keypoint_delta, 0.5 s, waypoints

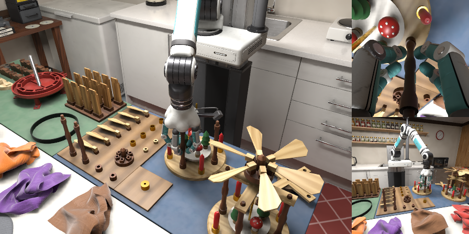R 10 562 655, 1 100 1, -86 2 -51, 28, tips 0 -22 146, 21 -7 146, 13 18 146, -13 18 146, -21 -7 147. Base. Camera 1509, -1 57 82, 100 2 0

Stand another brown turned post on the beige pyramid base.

R501484501503501498495500494t500501500i501500500m500500501r500500500l500500500 B500500500
